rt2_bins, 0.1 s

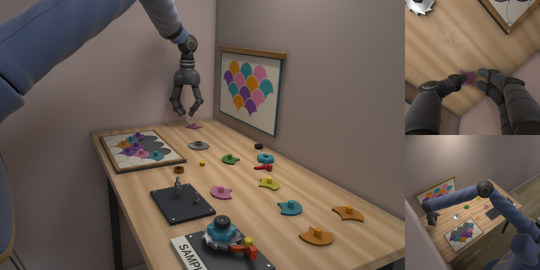R 818 236 77, -1 1 -100, -57 82 1, 19, tips 0 -22 177, 15 20 178, -15 20 178. Base. Camera 224 -878 395, 49 81 -32, 86 -51 2

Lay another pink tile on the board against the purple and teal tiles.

0 138 130 125 127 128 140 224 128 128 128 128 128 128 128 128 128 128 128 128
